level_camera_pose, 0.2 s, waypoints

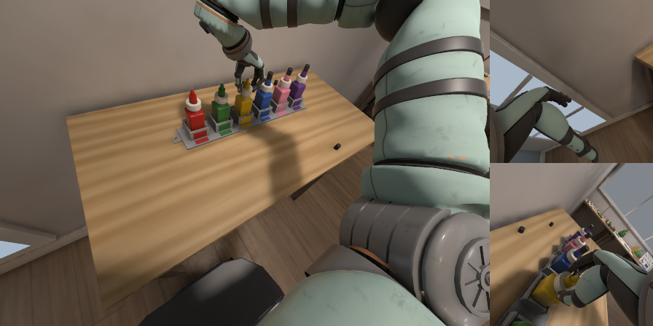R 53 283 447, 0 100 0, 89 0 45, 29, tips 11 19 104, 19 60 105, 4 60 105. L -487 122 -44, 0 100 0, 77 0 -64, 81, tips 13 10 103, 18 -89 104, 3 -90 105. Base. Camera 406, 14 83 55, 99 -17 0
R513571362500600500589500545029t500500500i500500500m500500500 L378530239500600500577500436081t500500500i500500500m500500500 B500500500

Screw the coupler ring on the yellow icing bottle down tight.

R513571362500600500593500463014t503519495i499487497m499495499 L378530239500600500576500435081
